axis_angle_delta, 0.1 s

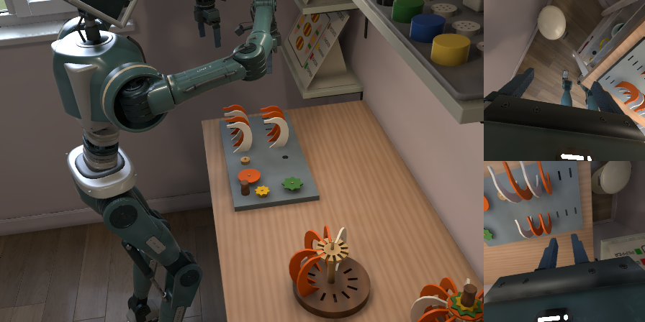R 548 -67 1102, 0 0 -100, 38 92 0, 27. L 507 260 1105, 0 0 -100, 0 -100 0, 110. Base. Camera -308 -1430 1902, 38 71 -59, 85 -52 -7

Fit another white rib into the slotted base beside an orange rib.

right position: 0.0 0.0 0.0
left position: 0.0 0.0 0.0
base: 0.0 -0.1 0.0
